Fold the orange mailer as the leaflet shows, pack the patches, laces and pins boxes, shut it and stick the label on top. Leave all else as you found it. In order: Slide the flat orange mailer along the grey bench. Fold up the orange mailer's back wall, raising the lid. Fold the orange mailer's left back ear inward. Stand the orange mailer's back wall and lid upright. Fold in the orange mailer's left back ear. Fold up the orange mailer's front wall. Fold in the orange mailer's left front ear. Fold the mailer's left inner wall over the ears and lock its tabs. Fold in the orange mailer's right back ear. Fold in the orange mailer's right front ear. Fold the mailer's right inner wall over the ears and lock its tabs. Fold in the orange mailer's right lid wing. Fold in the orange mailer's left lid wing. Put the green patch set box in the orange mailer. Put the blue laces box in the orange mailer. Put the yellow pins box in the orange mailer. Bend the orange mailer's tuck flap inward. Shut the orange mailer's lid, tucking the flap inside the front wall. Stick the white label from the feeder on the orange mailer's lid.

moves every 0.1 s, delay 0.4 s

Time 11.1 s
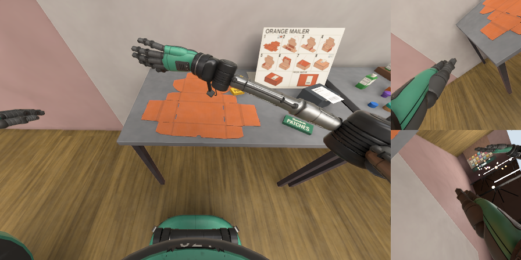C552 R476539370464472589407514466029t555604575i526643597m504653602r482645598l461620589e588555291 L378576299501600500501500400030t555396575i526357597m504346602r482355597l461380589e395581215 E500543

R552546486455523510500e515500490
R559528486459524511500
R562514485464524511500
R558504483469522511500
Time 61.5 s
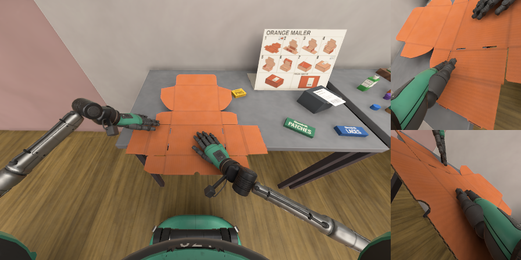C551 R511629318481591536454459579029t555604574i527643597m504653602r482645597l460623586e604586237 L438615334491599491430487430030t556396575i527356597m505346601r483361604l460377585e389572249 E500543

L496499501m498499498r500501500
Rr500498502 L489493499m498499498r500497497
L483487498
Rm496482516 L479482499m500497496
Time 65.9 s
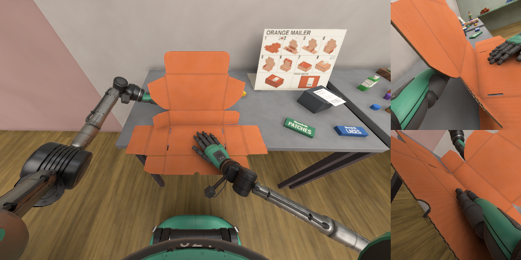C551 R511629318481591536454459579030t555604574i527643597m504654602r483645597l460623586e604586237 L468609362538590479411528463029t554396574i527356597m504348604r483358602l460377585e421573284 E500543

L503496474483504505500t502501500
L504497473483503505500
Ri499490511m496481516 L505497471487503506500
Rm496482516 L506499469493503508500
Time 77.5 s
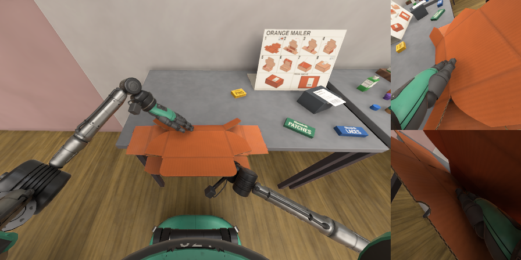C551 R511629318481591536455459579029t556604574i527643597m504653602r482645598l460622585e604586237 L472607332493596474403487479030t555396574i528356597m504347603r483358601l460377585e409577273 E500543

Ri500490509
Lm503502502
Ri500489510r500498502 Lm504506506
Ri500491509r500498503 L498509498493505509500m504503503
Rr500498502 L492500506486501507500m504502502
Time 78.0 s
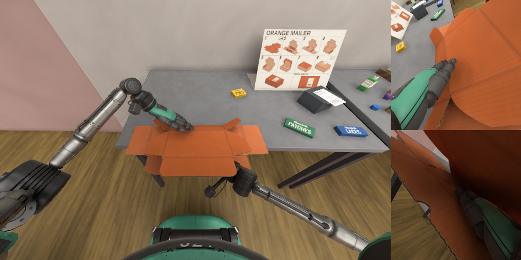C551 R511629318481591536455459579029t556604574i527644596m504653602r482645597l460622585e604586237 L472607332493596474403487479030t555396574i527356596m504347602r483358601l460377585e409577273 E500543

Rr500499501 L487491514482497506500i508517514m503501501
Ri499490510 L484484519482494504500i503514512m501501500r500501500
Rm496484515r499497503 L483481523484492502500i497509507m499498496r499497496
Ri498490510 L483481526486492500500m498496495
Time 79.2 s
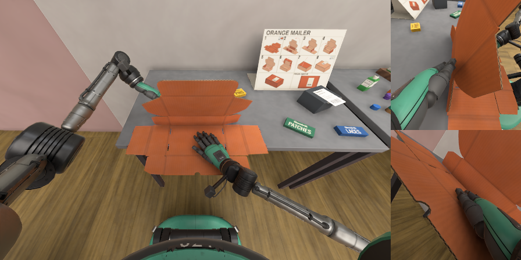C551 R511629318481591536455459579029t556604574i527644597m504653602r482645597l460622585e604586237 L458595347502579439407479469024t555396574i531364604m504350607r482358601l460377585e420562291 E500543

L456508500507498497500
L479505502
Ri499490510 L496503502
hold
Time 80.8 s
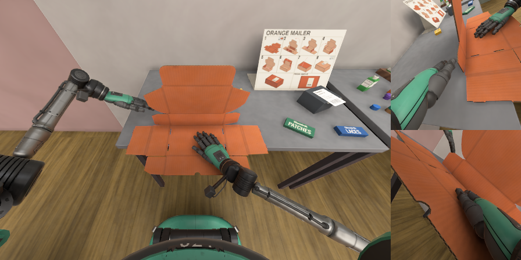C551 R511629318481591536455459579029t556604574i527643597m504653602r482645597l460622585e604586237 L430607353513598483409505460028t555396574i527357597m504350606r483358601l460377585e400569273 E500543

L502506481497506499500
Rr500499502 L500501481492510499500
L504500483489513500500
Rr500498502 L509498484487511501500
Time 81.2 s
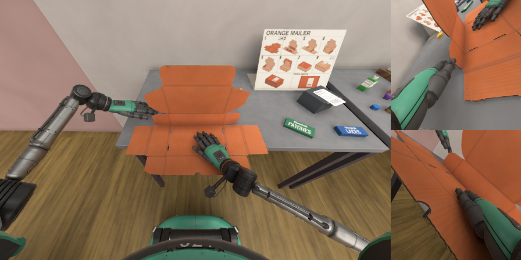C551 R511629318481591536455459579029t556604574i527643597m504653602r482645597l460622585e604586237 L433614353513599504408514462028t555396574i527357597m504350606r483358601l460377585e397574262 E500543

Rr500498502 L513496482485506503500
Rr500497503 L516493479484500504500
Rr500498501 L519491476484496506500i501499499
Ri499491510m497485514 L521489476486492507500
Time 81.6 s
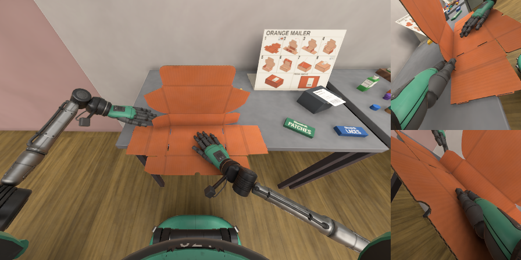C551 R511629318481591536455459579029t556604574i527643597m504653602r482645598l460622585e604586237 L434615344514599495404512473028t555396574i527357597m504350606r483358601l460377585e396574262 E500543

Rr500499500 L524489478489490508500
Rr500499500 L527489481493488509500
Rr500499500 L529491485498486511500i501500499
Ri500492508r500499499 L532494489501486511500
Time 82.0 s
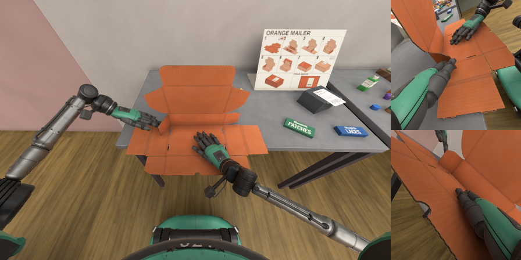C551 R511629318481591537455459579029t556604574i527643597m504653602r483644599l460622585e604586237 L440612334508596474403502475028t555396574i526357597m504350606r483358601l460377585e396573263 E500543

Rr500500498 L535496493502487511500i499500500m501496495
Rr500501497 L537499498503488511500i500500501
Rr499502496 L538503503504490510500m501496494
Rm497485514r499502495 L536506507504493508500m500496493
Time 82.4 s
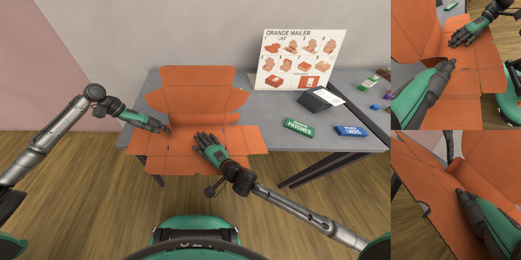C551 R511629318481591537455459579029t556604574i527643597m504653602r482644599l460622585e604586237 L449608326502594465409487462028t555396574i527356597m504350606r483358601l460377585e394573260 E500543

Rm497485514r499503494 L532507509503495507500m500496493
Ri499492508 L522506508502496505500m500499498r500496495
Rr500499502 Li500500499l500499499
Ri499491509r501499503 Lm500500499l500500499
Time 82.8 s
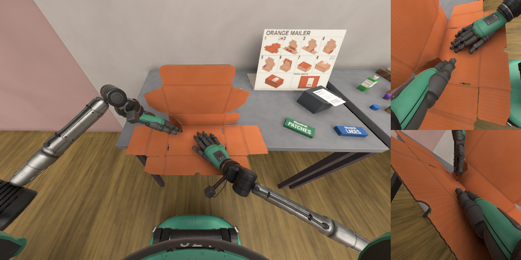C551 R511629318481591536455459579029t556604574i527644597m504653602r482645598l460622585e604586237 L464607324491595469422474443028t555396574i527356597m505349606r483358601l460377585e398575263 E500543

Ri499490510r501498504 Lm500499499r499497495l500501501
Rm497484515r500498503 Lm500499499r499497495l500501500
Lr499497494
Ri500490510r500499501 L499501502i500500501m500498498r498496494
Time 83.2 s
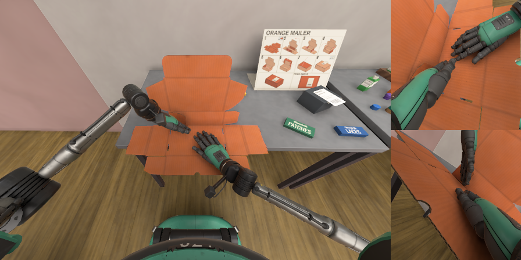C551 R511630318481591536455459579030t556604574i527644596m504654601r482648592l460622585e604586237 L473608326486595471427470438028t555396574i527356597m505349606r483358601l460377585e405577269 E500543

Ri500489510m497483515 L497501501499501499500r499498494l500499500
Rr500499501 L487499499498503497500m500498498r499498496
Rr500498502 L473495496497505493500m500497496r499497495
Ri499489511 L468486496497505492500i500500499m500499498r499499500l500500499
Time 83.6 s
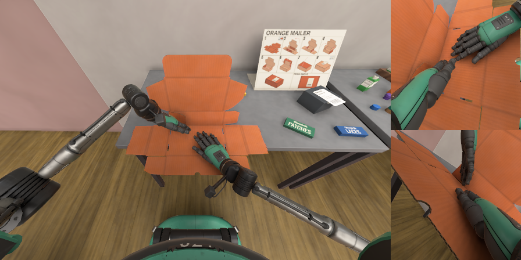C551 R511630318481591536455459579030t556604574i527644596m504654601r482646596l460622585e604586237 L473608326486595471427470438028t555396574i527356596m505350607r483356599l460378585e404577268 E500543

L474474497497504494500l500499498
Ri499488511m497484515 L486461499497503497500i500500499m500499499r500501503l500500499
Ri499489510 L495451501m500499499r500501502l500501501
Ri499489511 L500460502m500496495r501501502l500501501
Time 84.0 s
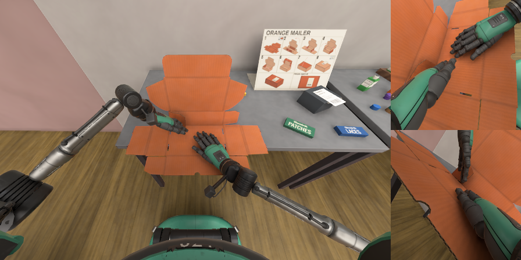C551 R511629318481591536455459579029t556604574i527643596m505653602r482645597l460622585e603586237 L468607324489595470423473442029t555396574i527356597m505348604r482354593l460377585e400576265 E500543

Ri499488511r500498502 L501480502r501501502
Lm500498497
Ri499489511 L500501503
Ri499488512r500498503
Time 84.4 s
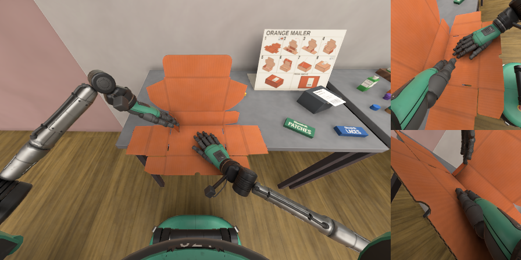C551 R511629318481591536455459579029t556604574i527643597m504653602r482645597l460622585e604586237 L461595323494594468419476446028t555396574i527357596m505350606r482354595l460377584e396571265 E500543

hold
Ri499489511
hold
hold
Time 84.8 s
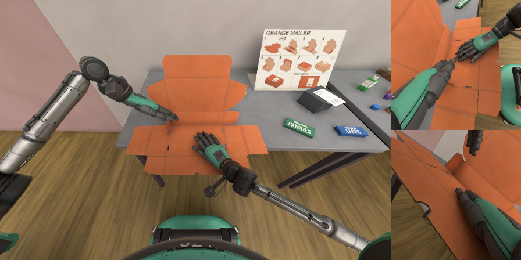C551 R511629318481591536455459579029t556604574i527643597m504653602r482645597l460622585e604586237 L461587323493594467419476446030t555396574i527357596m505347602r483355597l460377585e396569267 E500543

R502506505r500498502 L484507505504503495500
R500496509490501495500 L468513507509507490500
R499490512490497494500 L458517508511509487500
R499490512490492494500i499492507m498488511r500501499 L459518508511509487500
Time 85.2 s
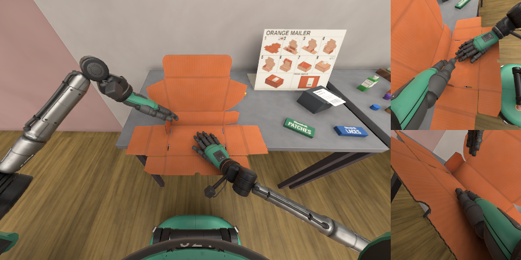C551 R511629318481591536455459579029t556604574i527643597m504653602r482645597l460622585e604586237 L461587323493594467419476446030t555396574i527357596m505347602r483355597l460377585e396569267 E500543

R499491512491487494500i500495505m499492507r500502498 L460520507511509487500
R499492511491484494500i501498502m500496504 L461524505510508487500
R499491511492482493500i501500500m501499501 L461530503508504485500
R498490511493481494500i501504497m502501499 L461536500505500484500
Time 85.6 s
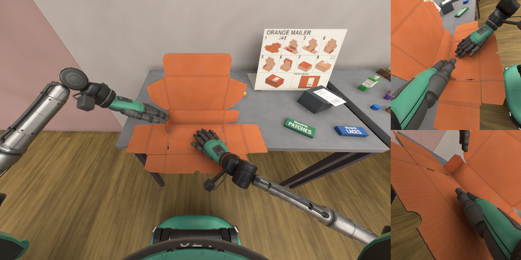C552 R511625320483593531451464580021t556604574i525635605m502645611r482643599l460622585e604584241 L449592325504598479412494452030t555396574i527357596m505346602r483355597l460377585e390569257 E500543

R498489512494481494500i500507493m503502498 L463538492504497485500
R498489512494482495500i500507493m503505495 L468536484504497487500
R498488511495482495500i500505494m502508492 L475529471507498493500
R497488510495482496500m501507492e494482527 L482523460510499499500
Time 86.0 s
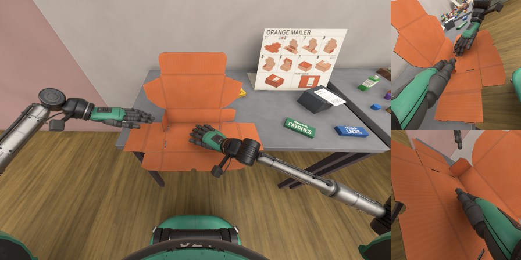C552 R510621324485597520432476569019t556604574i526633608m501643613r482645598l460623585e607577254 L434602327524597492410519460030t555396574i527357596m505346602r483355597l460377585e386570244 E500543

R497488510495482496500m500505494 L487518451511499503500
R498489511495482496500m500503497 L491516448511498504500
R497489510495482496500i500504496 L497518450511498504500
R497489510495482495500 L503521455511498503500
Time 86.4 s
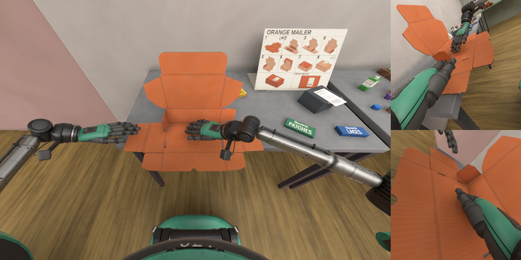C552 R509617328489599509414486550025t556604574i526639602m504649606r482645598l460623585e607569266 L422616318539592501416536459030t555396574i527357596m505346602r483355597l460377585e388575231 E500543

R497489510495482495500 L511525461514497501500
R497490510495482496500i501503496 L517529466516496499500
R497491509496484497500i501502498 L525533472518496497500
R498492507497487497500 L530536477518496497500
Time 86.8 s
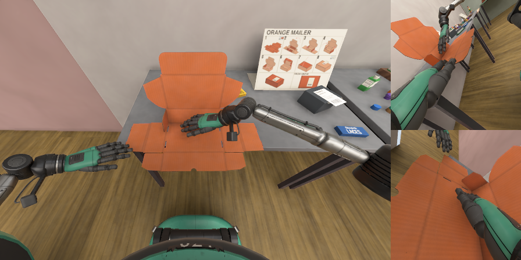C552 R508613332495600501404495527028t556604574i526641600m504654602r482645598l460623585e602564276 L418623299533593518415538462030t555396574i527357596m505346602r483355597l460377585e392575207 E500543

R499495504i500502498 L534538480518496497500
Ri500502498 L532535482517496498500
R500500500500500500500 L521522489511497499500
L509508496
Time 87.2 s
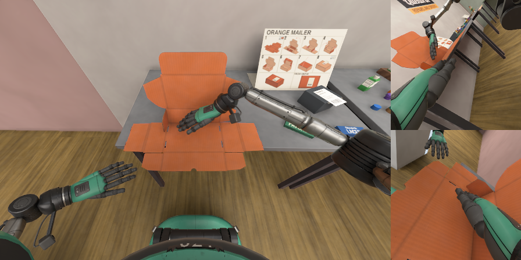C552 R507609336500600495400501505029t556604574i527643598m504654602r482645598l460623585e594562284 L425633288532586538418546466030t555396574i527357596m505346602r483355597l460377585e410580188 E500543

L501501500501500500500
Ri500499501 Le496499500
hold
Ri500499501
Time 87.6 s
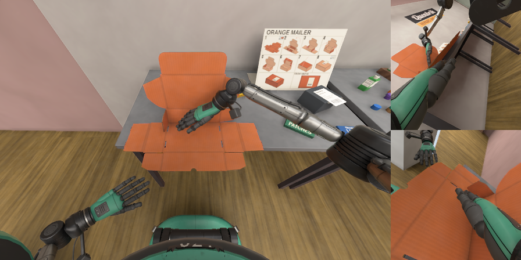C552 R507608337502600493400502499030t556604574i527645596m504654602r482645598l460623585e591561286 L437646282532574559421555473030t555396574i527357596m505346602r483355597l460377585e428584183 E500543

hold
L500500500
L499500499
hold
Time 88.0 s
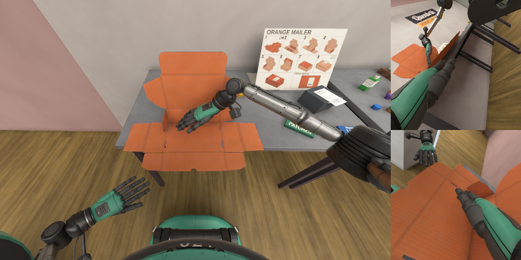C552 R507608337502600493400502499029t556604574i527644597m504654602r482645598l460623585e591561286 L437646282532574559421555473030t555396574i527357596m505346602r483355597l460377585e428584182 E500543

L499499499
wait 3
Rt503498501i500498502
Rt518481511i498490510m500493506r500498502l500500501
R500500500t521452530i496482517m500483515r502489510l502498503
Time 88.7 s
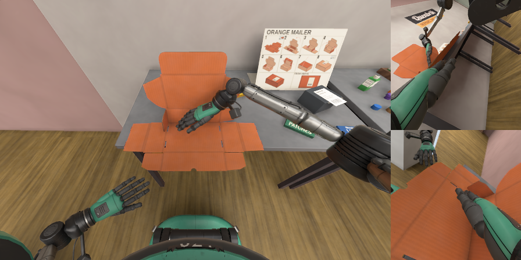C552 R507608337502600493400502499029t556604574i527644597m504654602r482645598l460623585e591561286 L437646281532574559421555473030t555396574i527357596m505346602r483355597l460377585e428584182 E500543

Rt499425543i495474520m500471518r503479517l506491510
Rt456412538i496474516m500464515r504473518l509486514
Rt445431520i498481510m500473508r503481511l509485513
Rt460462503m500485503r502484507l506491507
Rt483483497r501490503l503495503
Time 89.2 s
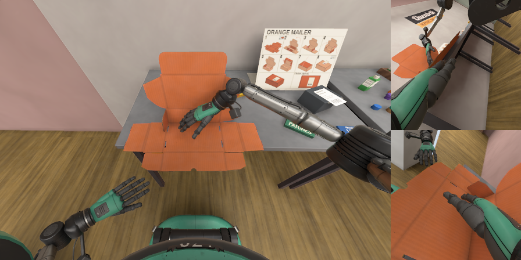C552 R507608337502600493400502499048t577573595i524630611m504641613r483637605l461621587e591561286 L437646281532574559421555473030t555396574i527357596m505346602r483355597l460377585e428584182 E500543

Rt490493498
Rt494506500i500494501m500493500r500492500l501496502 L512500503e496498499
Rt496514501i500489501m500488500r500489500l500494503 L533500509e497498499
Rt499514501i500487501m500488500r500488500l500491504 L549500514e505501500
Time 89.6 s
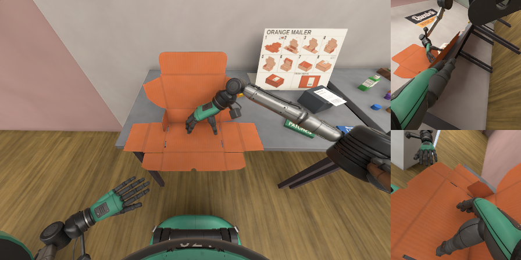C552 R507608337502600493400502499096t523492625i521607624m504608625r487611621l471605601e591561286 L437646281532574559421555473030t555396574i527357596m505346602r483355597l460377585e428584182 E500543

Ri500489500m500488500r500488500 L555500516e505504503
Rt500505500i500495500m500495500r500494500l499497501 L555499515e501504505
Rt500500498i500497500m500496500r500496500l499500500 L553499512e503506505
R498502502501500500500i500499500m499500500 L550497510e507507506
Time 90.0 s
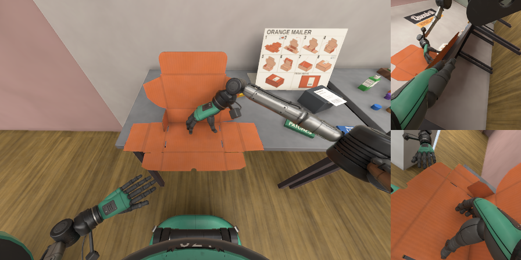C552 R507608337503600493400502499090t515495624i521599625m504600625r487600621l473597606e591561286 L443646283532574559421555473030t555396574i527357596m505346602r483355597l460377585e427583182 E500543

R495507505504500501500t500502500i500494500m500496500 L548497509e504507507
R492510507506499502500t500501500i500499500m500499500 L547497508e500507509
R492514506505499502500t500508500i500497500m500498500 L546497507
R495514504503500501500t500500499i500502500m500501500 L535497505
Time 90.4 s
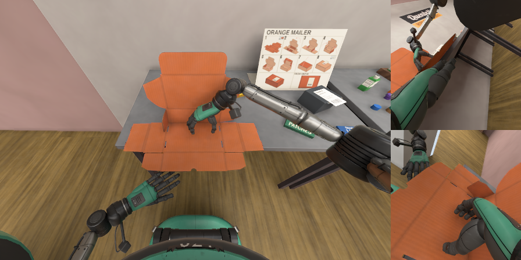C552 R507608337502600493400502499070t515504625i521589625m504590625r488589621l473588610e591561286 L467646290532574559421555473030t555396574i527357596m505346602r483355597l460377585e429585183 E500543

R498513502t500499500i500502500 L518498503
R501513500
R501514500500500499500t499497500i499505500
Rt499497500i499506500
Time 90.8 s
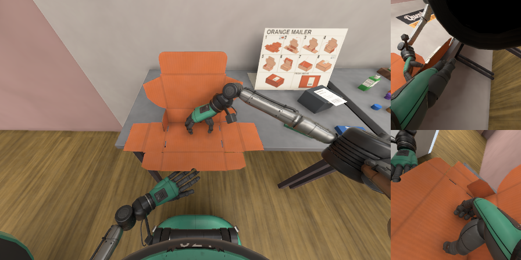C552 R504612339500600500400500498062t515508625i521585625m504587625r488589621l473588609e590563286 L486645293532574559421555473030t555396574i527357596m505346602r483355597l460377585e430588187 E500543

Rt499497500i499507500 L500500502
Rt499497500i499508500m499502501
Ri499509500 L502493498498501500500
Rt499496500i499510500 L506481492495502499500
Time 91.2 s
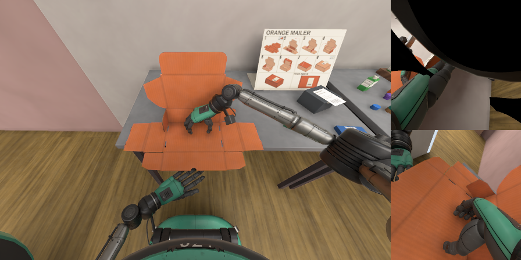C551 R503612340499600501400499498063t516507624i521583625m504587625r488589621l473588609e589563287 L489645294532574559421555473030t555396574i527357596m505346602r483355597l460377585e432589188 E500543

Ri499510500m499503501 L507470490490503499500
Ri500508500 L505465493485505498500
Rt498496500 L503462501483506499500e487503511
Ri500500499 L502462508482506500500e496511520
Ri500499500m499505502 L500463517481506503500e499519533
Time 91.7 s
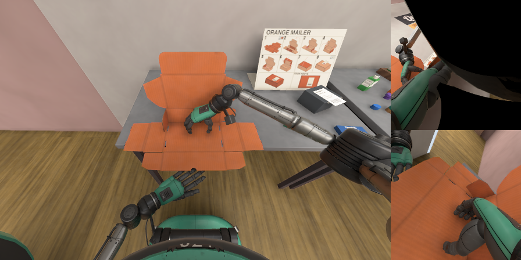C551 R503612340499600501400499498065t516507624i521587625m504587625r488589621l473589609e589563287 L490642293533576556421555473030t555396574i527357596m505346602r483355597l460377585e429588188 E500543

Ri501498500m499506502 L497466525481506505500l497496496e498525549
Ri501496501 L495472529484505509500l496495495
Ri501495500m500507502 L492480529488503513500l496495495
Rt501498501i500494500m500508502 L490485530491502516500l496497496
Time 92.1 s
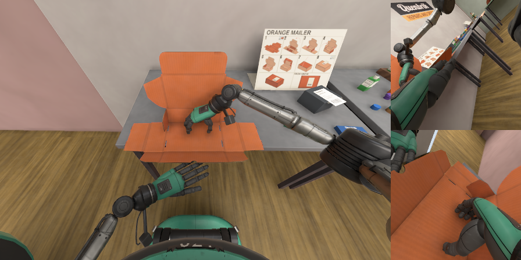C551 R503612340499600502400499498069t515505624i520594625m504586625r488589621l473589609e589563287 L492628290537586535419549467030t555396574i527357596m505346602r483355597l462381589e424588191 E500543

Rm500509502 L487488532492502518500l495498497
Rt501498500i500496500 L484490532492502518500l494498496
Rt502498500m500509501 L481494531493501517500
Rm500510501 L484501524494500512500l494498496
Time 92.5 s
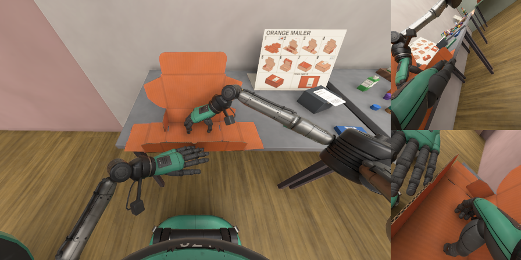C551 R503613341499600502400499498069t514504624i521592625m503585625r488589621l473589609e589564287 L490618297531594514413534464030t555396574i527357596m505346602r483355597l463379588e422597212 E500543

L492511514r499500499l494499497
Rm500510501 L496519507498499502500r497501501
Rt502497500 L497525505l493502500
Rt503497500i500500501 L497524505r496503504l493503501
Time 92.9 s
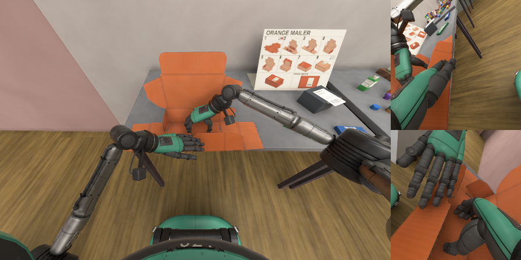C551 R503612341499600502400499498066t514505625i521587625m504586625r488589621l473589609e589563287 L482613309504600503406505466030t555396574i527357596m505346602r483355597l461376585e420599235 E500543

L498520505r495504505l492503501
Rt504498500 Lm499502502r495506507l493504502
Rt503498500m500504501 Lr494506507l493504502
Rt502505500i501498500m500498500 Lm499503503r494507509l493505503
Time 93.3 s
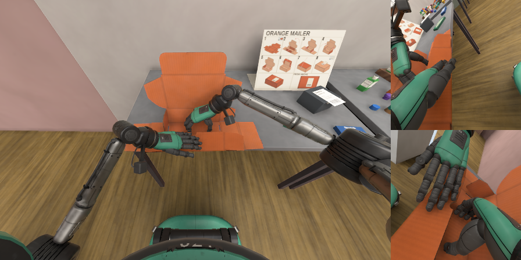C551 R504613341499600502400499499067t513506625i521587625m504589625r488589621l473589609e589564288 L481616312502600504406503467030t555396574i527357596m505346601r486350591l462373580e419598238 E500543

Rt502512500i500495500m500495500 Lr493508510l493505503
Rt502516500i500493500m500494500 Lr493509510l494505503
Rt502515500i500494500 Lm500503504r493510511l494504502
Rt502511500i501496500 Lr493510512
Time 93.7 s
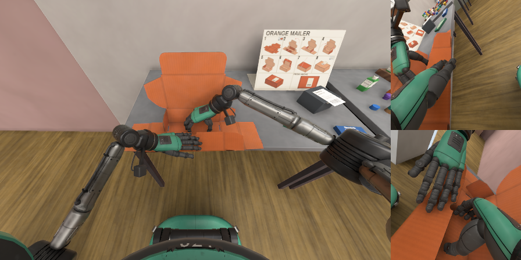C551 R503613341499600502400499498068t513505624i520586626m504592626r488589621l473589609e589564287 L481618313504600507406506468030t555396574i527357596m504345600r484350590l460373579e419598235 E500543

Rt502506500i501498500 Lr493511513l495506505
Rt502502500i501499500 Lm500504505r493512514l496508507
Rt502501500i501500500m500498500 Lr493513514l496506506
Rt501499500i501501500 Lr492514515l497505506
Lr492515516l497505507
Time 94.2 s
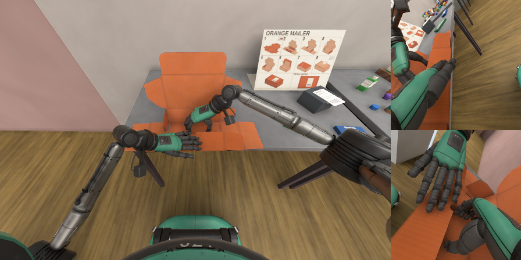C551 R503613341499600502400499499063t513509624i520586626m504589625r488589621l473589609e589564288 L481618313505600507405506468030t555396574i527357596m504345600r484350590l458373578e419598235 E500543

Rt501498500m500499500 Lr492516516
Ri501502500 Lr492517517l498506507
Rt501498500 L497515504r492517517l498506507
Lr492518517l498508509
Rt501497500 Lm501503503r492519518l499508509
hold
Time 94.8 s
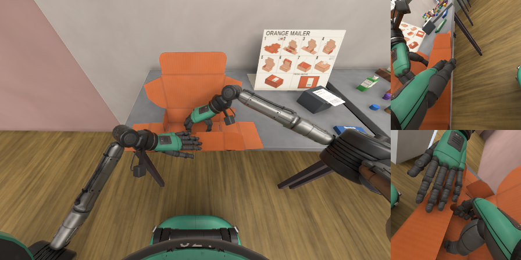C551 R503613341499600502400499498062t514510624i520585625m504589625r488589621l473589609e589564288 L481618313505600507405507468030t555396574i527357596m504347602r483351593l458374580e419598235 E500543

Lm500502502r492520518
Rt501497501 Lm500501501r492520518l499507508
Lm499500500r492521518l500507508
Ll500506507
Lm500499499r492522519l500507508
Lm500499499r492522519
Lm500499499r492523519
Lm500499499l500506507
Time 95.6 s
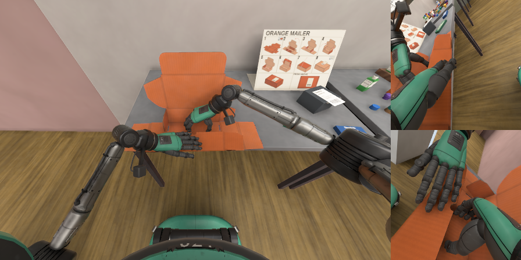C551 R503613341499600502400499499062t514510624i520586625m504589625r488589621l473589609e589564288 L481617313505600508405508469029t555396574i527357596m505349604r483353595l458376583e419598235 E500543

Lr492524519l500506506
Ll500506507
Lr491524520l500506506
hold
Lr491525520l500506506
Ll499506505
Ll499505504
Ll499505504
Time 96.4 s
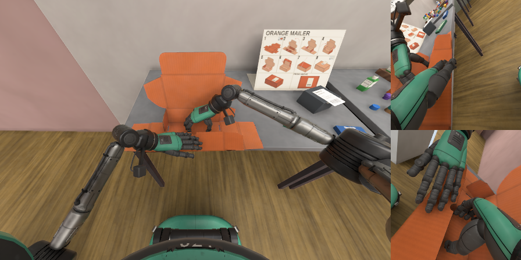C551 R503613341499600502400500499062t514510624i520586625m504589625r488589621l473589609e589564288 L481617313506600508405508469029t555396574i527357596m505347602r483354596l459377585e419598235 E500543

Ll499505503
Lr492525519l499504502
Ll499503502
Lr492525520l499504502
Ll499505503
Lr492526521l499504503
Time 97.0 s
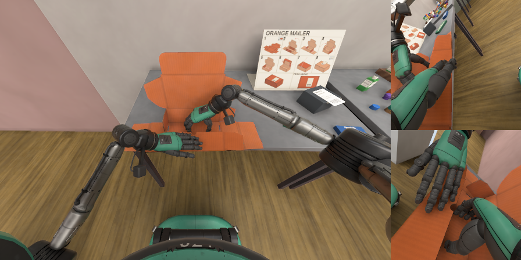C551 R503613341499600502400500499062t514510624i520586625m504589625r488589621l473589609e589564288 L481617313506600508405508469029t555396574i527357596m505347602r482355597l460378587e419598235 E500543

Lr492527521
Ll499502502
Lr492528522l499503504
Ll498503503
Ll498503504
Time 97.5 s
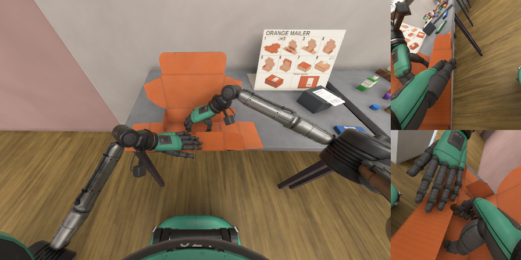C551 R503613341500600502400500499062t514510624i520586625m504589625r488589621l473589609e589564288 L481617313506600508405508469029t555396574i527357596m505347602r482354596l461379585e419598235 E500543

Lr492529522l498504504
hold
Lr492530522l498504504
Ll498503504
hold
Ll498504504
Ll498502502
hold
hold
Ll498501501
hold
Lr492529522
hold
hold
Ll498501501
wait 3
